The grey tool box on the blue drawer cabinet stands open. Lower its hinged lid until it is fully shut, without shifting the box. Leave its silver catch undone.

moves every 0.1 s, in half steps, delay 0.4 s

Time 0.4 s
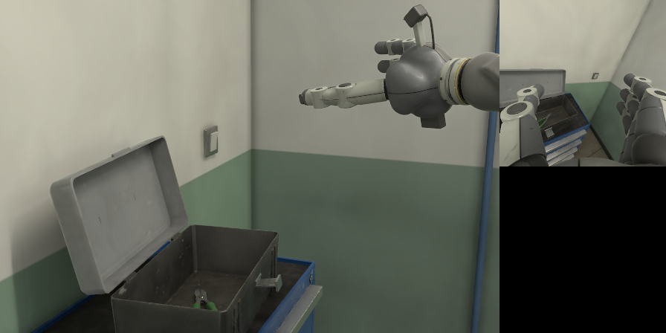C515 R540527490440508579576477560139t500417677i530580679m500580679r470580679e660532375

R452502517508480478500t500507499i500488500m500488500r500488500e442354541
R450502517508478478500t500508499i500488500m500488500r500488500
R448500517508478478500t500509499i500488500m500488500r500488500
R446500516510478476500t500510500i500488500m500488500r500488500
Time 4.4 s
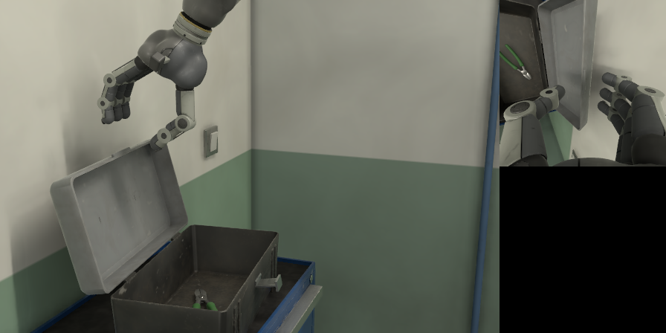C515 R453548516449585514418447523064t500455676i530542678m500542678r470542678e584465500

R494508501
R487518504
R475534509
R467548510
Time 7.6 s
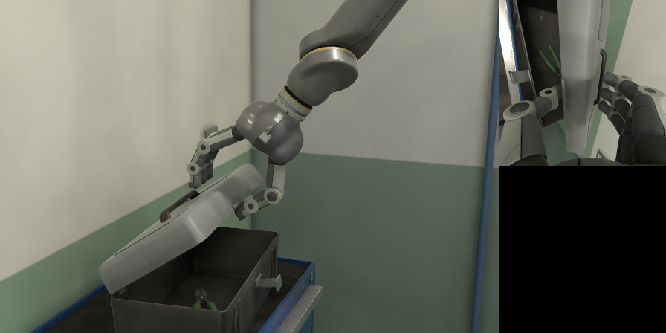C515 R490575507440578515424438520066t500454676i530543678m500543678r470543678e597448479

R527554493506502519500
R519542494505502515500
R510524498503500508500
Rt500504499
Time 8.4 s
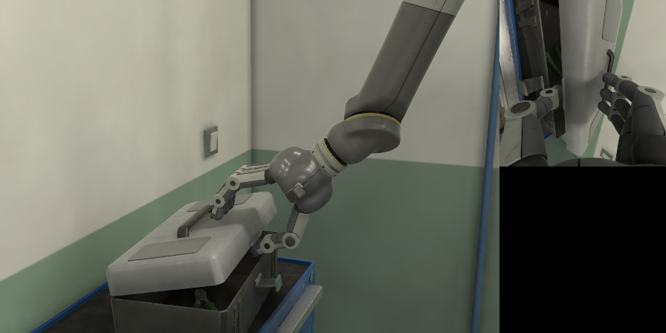C515 R498590505427566519436425517065t500454676i530543678m500543678r470543678e586461453

R504498499
R508504499
R513510496
R515514495
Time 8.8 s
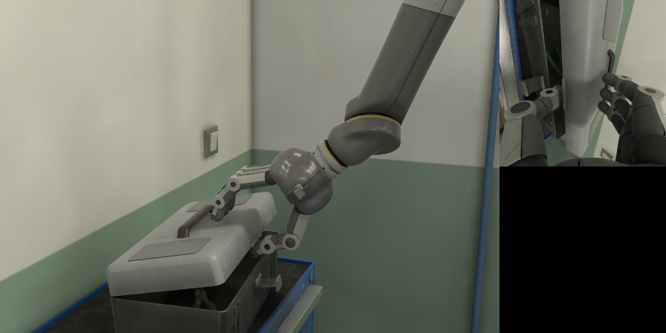C515 R498590505427566519437425517064t500455676i530543678m500543678r470543678e585461453

R512516498
R510518498
R508518499
R508514499
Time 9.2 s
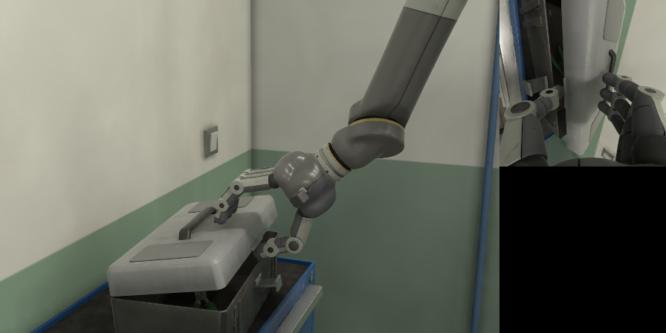C515 R500591504427566519437424517064t500455676i530543678m500543678r470543678e585462452

R510512498
R515508495
R521500494
R531488492t500499500
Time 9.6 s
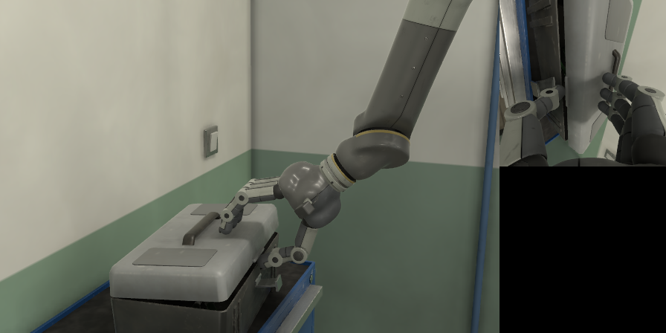C515 R501596504427566519437425517064t500455676i530543678m500543678r470543678e583465451

R533472492
R531452492499500494500
R527434491496500489500t500498500
R521418494495500485500
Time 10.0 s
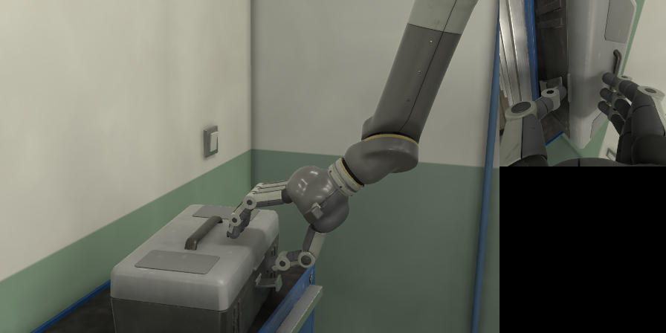C515 R505597503427566519437425517062t500458675i530543678m500543678r470543678e583465450

R516410497495500483500
R508418499495500483500
R502430500497500482500
R500448500498500486500
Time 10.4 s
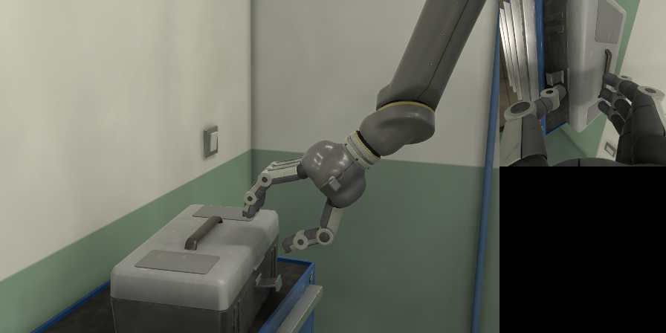C515 R512585501431570518433428518064t500456675i530543678m500543678r470543678e593453452

R498462502499500492500
R498480502
hold
hold
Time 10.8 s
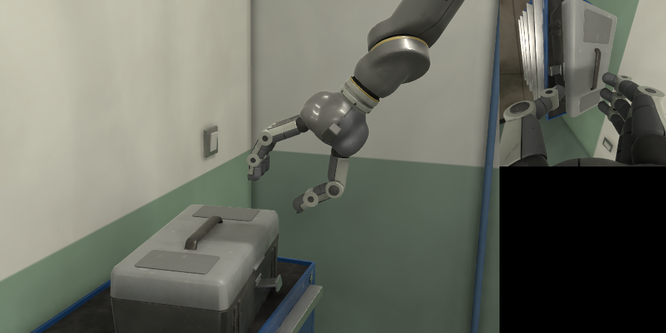C515 R514568500440578516424438520064t500455675i530543678m500543678r470543678e612438465

hold
hold
hold
hold
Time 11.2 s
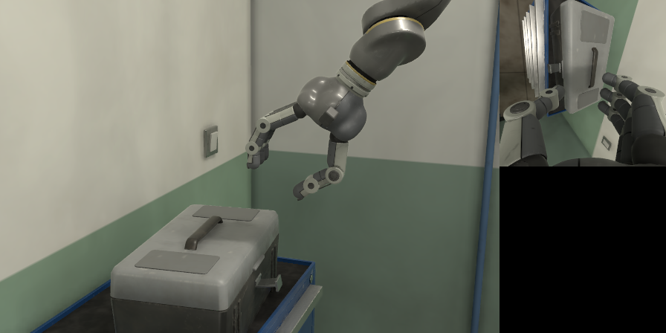C515 R514565500442580515423440520064t500455675i530543678m500543678r470543678e617435472

hold
hold
hold
hold
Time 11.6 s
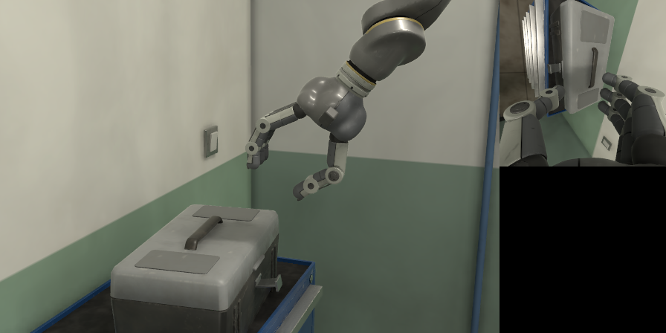C515 R514565500442580515423440520064t500455675i530543678m500543678r470543678e617435472

hold
hold
hold
hold
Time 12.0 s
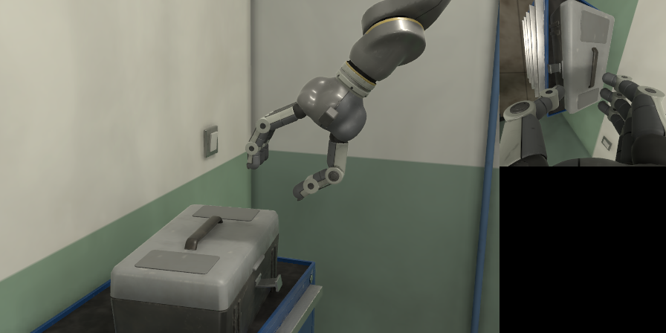C515 R514565500442580515423440520064t500455675i530543678m500543678r470543678e617435472

done
